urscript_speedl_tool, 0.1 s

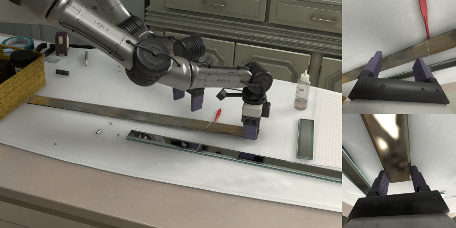R 261 918 1431, 2 100 0, 27 0 96, 55. L 71 874 1521, 1 100 0, 61 -1 -79, 75. Camera 950, 1 52 85, 100 -2 0

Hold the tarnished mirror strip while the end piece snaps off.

speedl(in_tool([0.000, 0.000, 0.000, 0.00, 0.00, 0.00]), a=5) # right
rq_move(132) # right
speedl(in_tool([-0.078, -0.053, -0.004, -0.05, -0.01, 0.67]), a=5) # left
rq_move(52) # left
